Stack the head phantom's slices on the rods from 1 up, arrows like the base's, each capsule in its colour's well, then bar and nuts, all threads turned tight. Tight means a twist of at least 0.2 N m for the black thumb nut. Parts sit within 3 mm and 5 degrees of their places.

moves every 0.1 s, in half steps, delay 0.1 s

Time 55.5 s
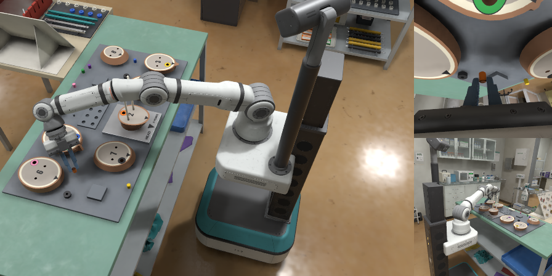C553 R388804450533579449584501555014e459746494

R544482595500468500500
R546482600499468498500
R546482602499468498500
R546484600502466499500
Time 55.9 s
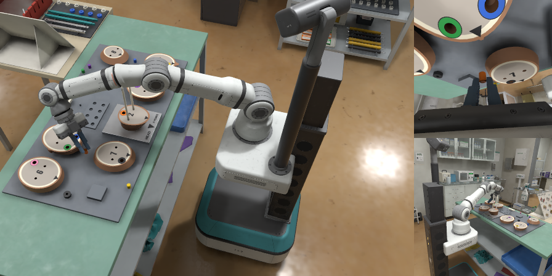C553 R396800469543579456570501571013e462737501

R544484601502466499500
R544484601500466500500
R545482603500468500500
R544482601502468499500
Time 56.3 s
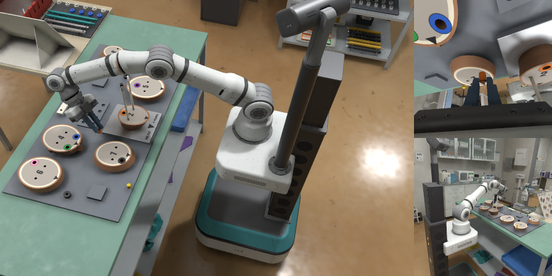C553 R406797491552579468551501586013e465729509

R541484598502468499500
R536488585500472500500
R529492566500478500500
R517502541503486501500
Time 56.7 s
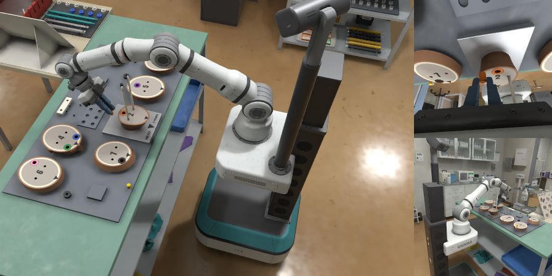C553 R415794511558579480531501595013e470722515

R508514521502492499500
hold
R501504502500500500500
hold
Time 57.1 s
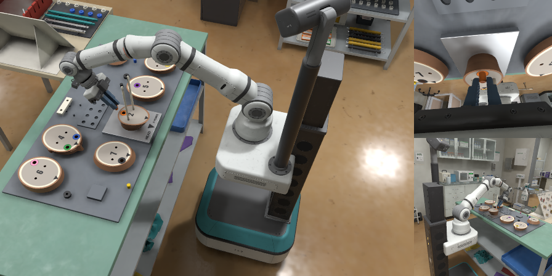C553 R417795517560579485524500597013e470721516

hold
R508502497
R516504496
R521506494
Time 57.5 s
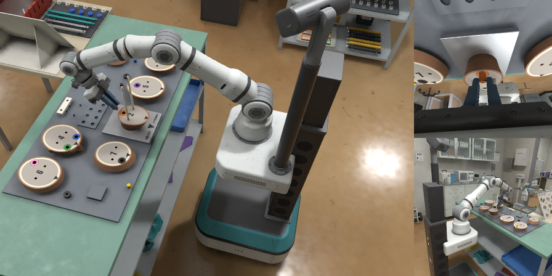C553 R418795517559579485525500597013e471720516

R523506494
R523508494
R521508494
R513512495
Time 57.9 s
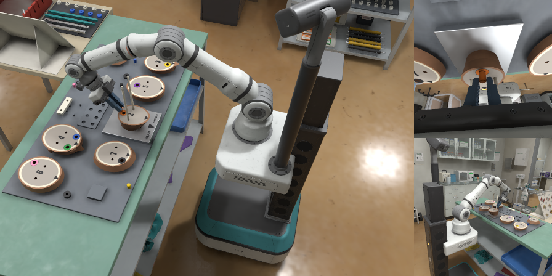C553 R423797515559579485525500597013e474717516

R504516499
R500516500
R500512500
hold
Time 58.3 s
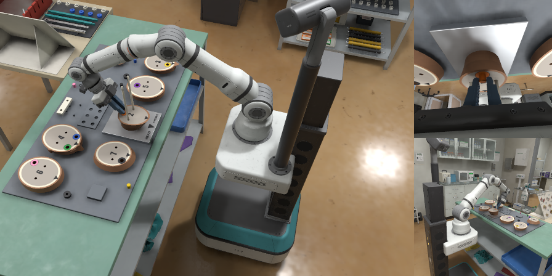C553 R424800515559579485525500597013e474716516

hold
hold
R500500500500500500510
R500500500500500500508
hold
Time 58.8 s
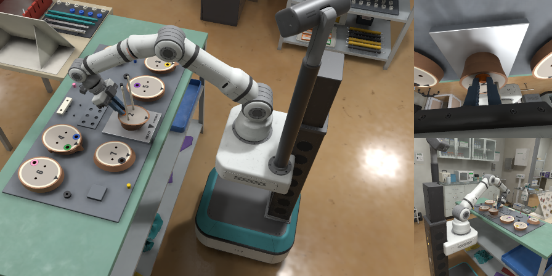C553 R424801515559579485525500597014e474717515

hold
R500492500
R500480500
R498474505496502501540
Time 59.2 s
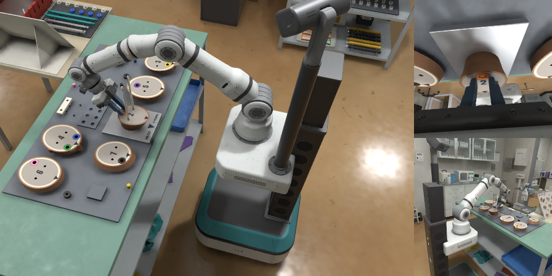C553 R424800515559579485525500597021e474716515

R494478513492506503540
R493486533489510504540
R496494553481514507540
R507494570476518511540
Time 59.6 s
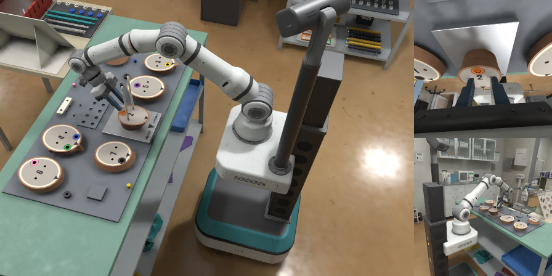C553 R423796519556579476530507595036e475715519

R520484582473520514540
R534474586473520514500
R543466587475520513500
R548462583478520515500
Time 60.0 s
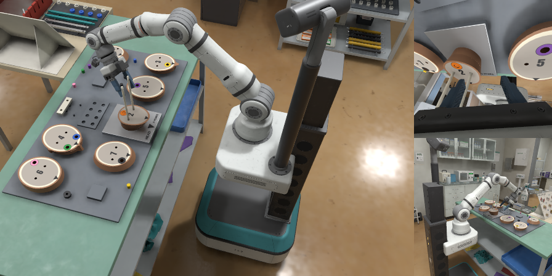C553 R428792537543577454541529587072e481711532

R551460581478518515500
R555460580480516514500
R555460580480516514500
R557458579482518515500
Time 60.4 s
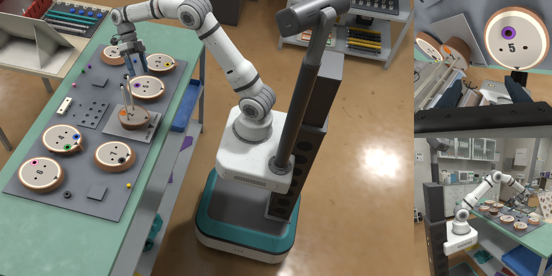C553 R439784554527573437548547574080e494705544

R557460579483518517500
R559464578481516518500
R558466581481518518500
R556470582482518520500
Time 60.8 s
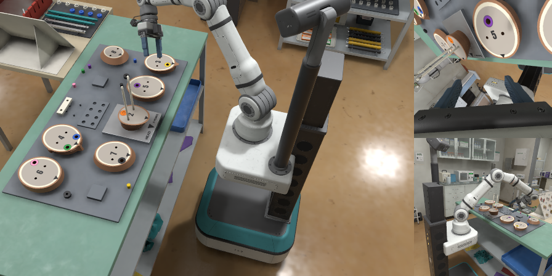C553 R452775571509565425549563560080e506701554

R554474582480520522500
R552484583481520524500
R547494581482522526500
R538504573482522526500
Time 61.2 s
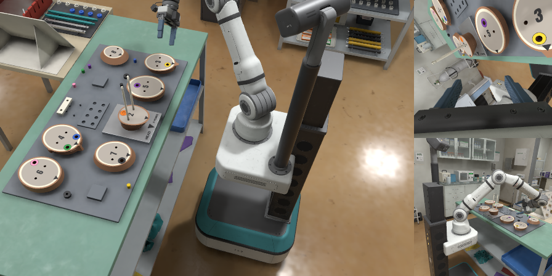C553 R464771589487554417545578543080e516702564

R529516568482522526500
R519532563484520527500
R510548556487522528500
R498564548487522528500
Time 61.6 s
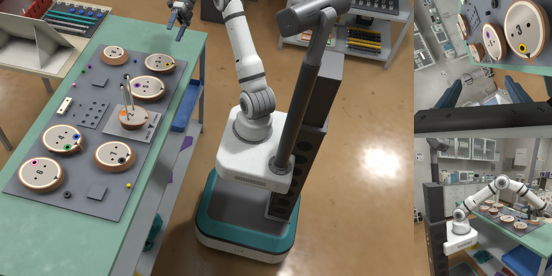C553 R470775604464538415533591527080e523709576

R489578538487522528500
R479588529489520528500
R475588520492518524500
R476574511496514518500
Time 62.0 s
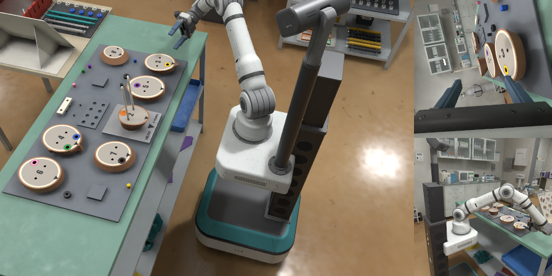C553 R467793611445521419516598514080e524723588

R482552504498510511500
R490528502
hold
hold
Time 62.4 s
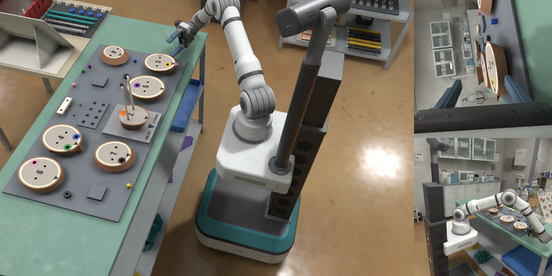C553 R464802613439515422509599512080e523732593

hold
R499508498501500502500
R500518496
R500524496
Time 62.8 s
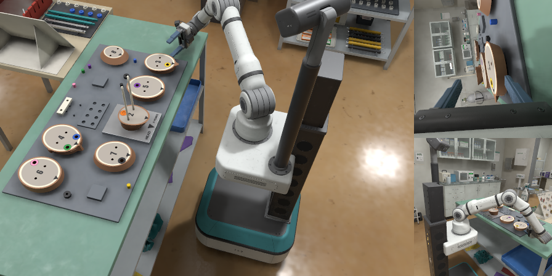C553 R464803612439515422509599512080e523732593

R499522496502502499500
R496514495
R494504489
R489500483
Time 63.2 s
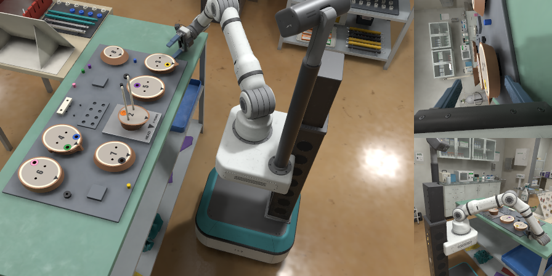C553 R463807611438516423509599513080e522734594

R483500478
R481500477
R483500477
R487500481
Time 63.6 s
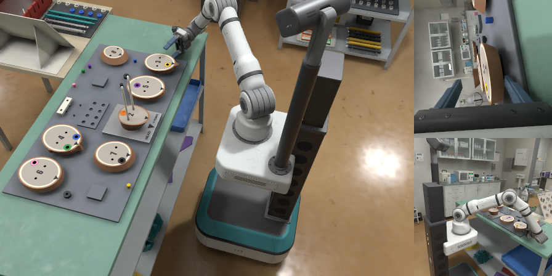C553 R460807607438516423509599513080e520732592

R489500487502500499460
R492500490507500495460
R495500491513500489460
R497504497516500486460
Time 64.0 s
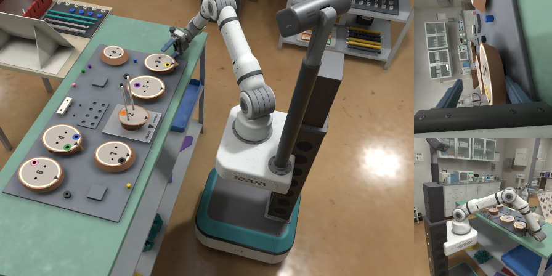C553 R458808604438520424512598517072e518730590

R499506498517500487460
R501512502510500492460
R504510505503500497460
R503506503500500500500
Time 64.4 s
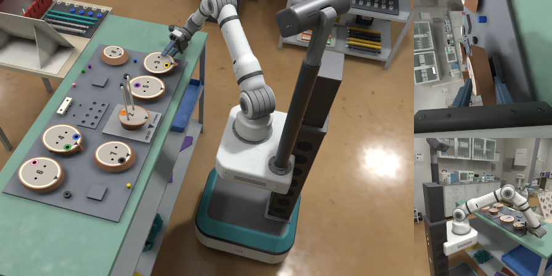C553 R457809604440532426519595525036e518725587

hold
hold
R501502502502500499490
R501502502501500497490
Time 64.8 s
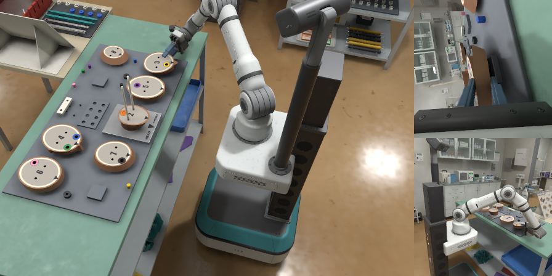C553 R458810605440531426518595525027e519726588

R501500502501500497490
R501488504498500501500
R503472503496500501500
R505450507493500505500
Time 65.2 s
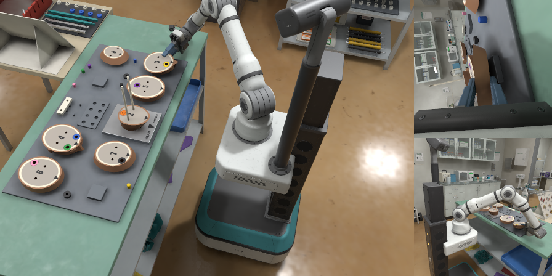C553 R458808605440530426517595524025e519726588

R505434507488500509490
R505442507488500509490
R503458503492500507490
R503478501
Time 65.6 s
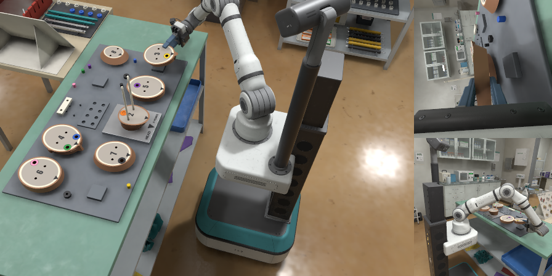C553 R459797606439522424513597518025e521723586

R502492499
hold
R500498500498500501500
R499496498
R496492489
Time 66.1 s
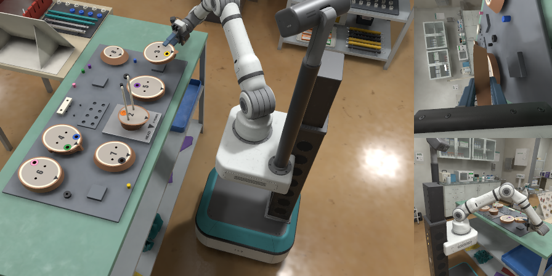C553 R459795606439521424512598517025e521722586

R489482476499500503500
R484464457497502503500
R480446439495502504500
R479434427495502504500
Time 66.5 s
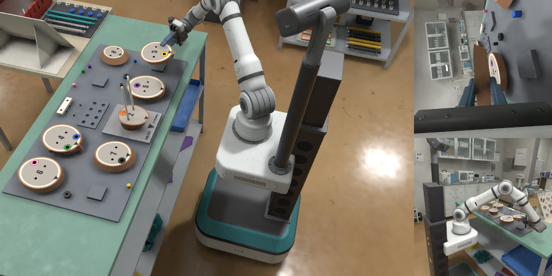C553 R456790600438519424511598516025e520718583

R480428422495504504500
R484424423495504504500
R490422421495502504500
R492424420495502504500
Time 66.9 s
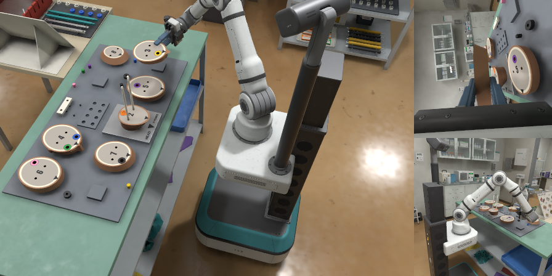C553 R452775583435516425509599513025e521704569

R493426419493504505500
R495428417493504505500
R494432415493504505500
R493440411494504507500
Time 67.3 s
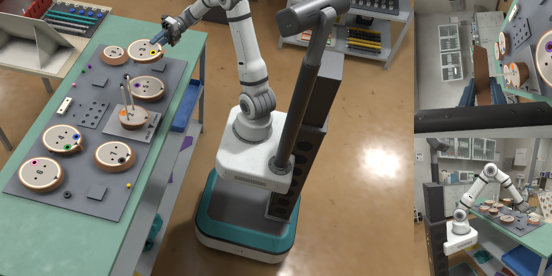C553 R450760565433511427507599509025e526691553

R490448405494504507500
R485456403493504505500
R482468400495504504500
R477482398496504506500
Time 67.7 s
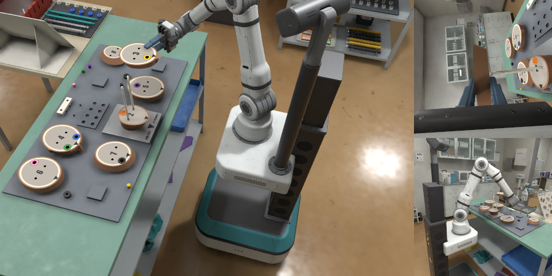C553 R447749544430506429504600505025e531683536

R473496399494504507500
R471508410
R473514427495502504500
R483518453
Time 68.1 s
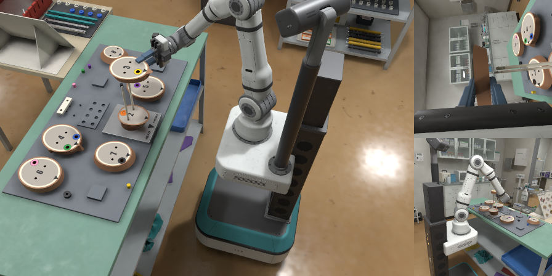C553 R441749524428502431501600502025e533680526

R492520477
R496512495
hold
hold
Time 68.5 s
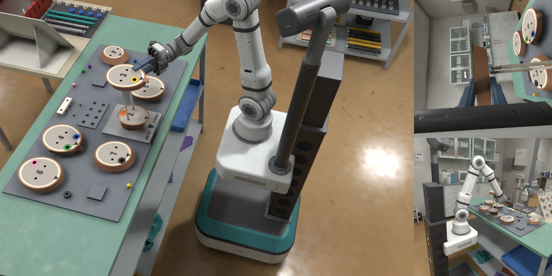C553 R439752519427501431500600501025e530681525

hold
R500500500
R498502501499502503500
R496506501500502504500
R498508501
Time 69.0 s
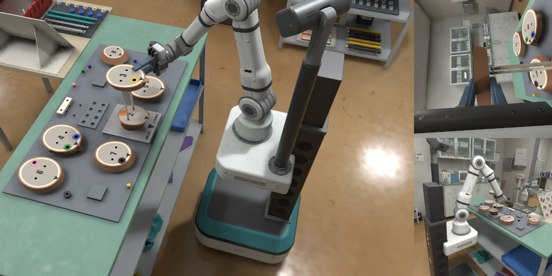C553 R439753519427500432499600501025e530681525

R500510500
R502510499
R500510500498500501500
R500508500
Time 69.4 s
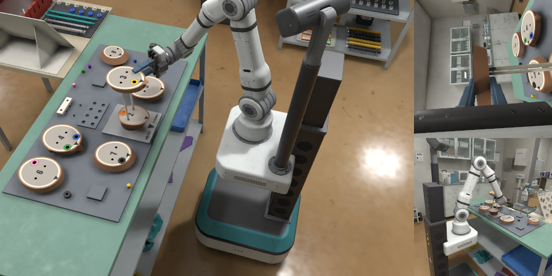C553 R439756519427500432498600501025e528682527

R501510502
R500510500
R500508500
R502508499
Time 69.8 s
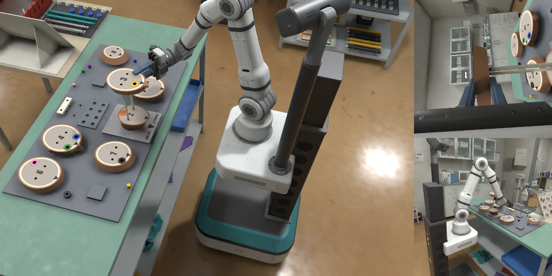C553 R438758520427499432498600501025e525683528

R502510499
R500510500
hold
hold
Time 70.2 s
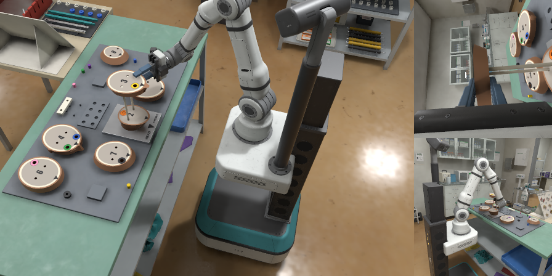C553 R439760519427499432498600501025e524684530

hold
R500510500
R500524500
R500546500
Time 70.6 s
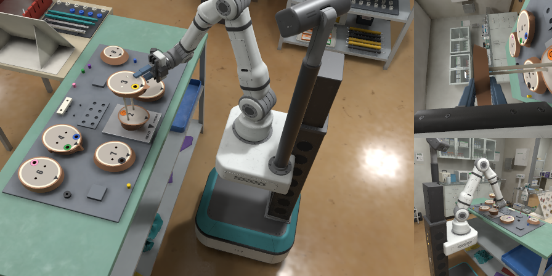C553 R439762520427499432498600501025e523684530

R502566499
R502580499
R502584499
R502582499
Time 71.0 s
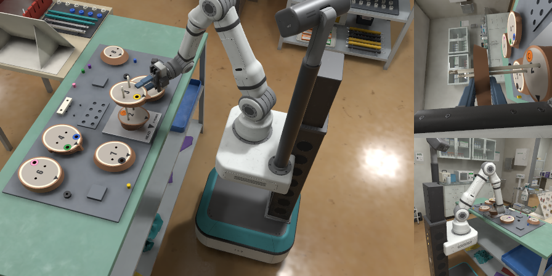C553 R439777520427499432498600500025e512690538

R500574500
R500556500502500499500
R500538500
R500526500503500497500
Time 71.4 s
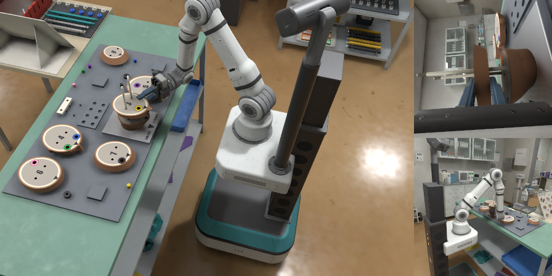C553 R438791520427500432499600502025e500701546

R498520501
R500512500
R500504500500500500500
hold
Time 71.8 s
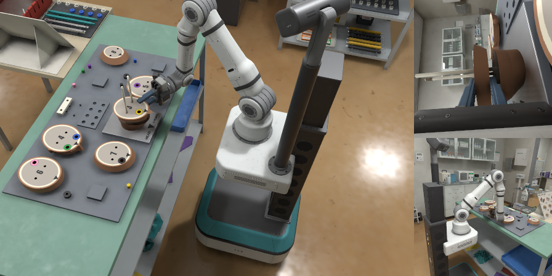C553 R438796520427502432501600503025e497704548

hold
hold
R500498500500500500510
R500498500500500500505
hold
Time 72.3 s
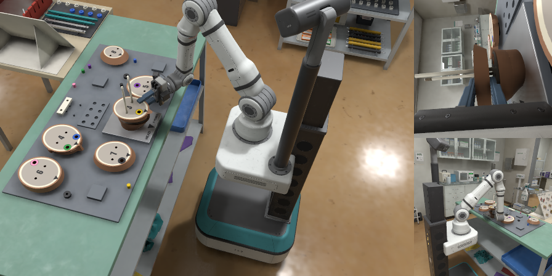C553 R438796520427503432501600504025e498703548

hold
R501498502
R507498508
R514498516
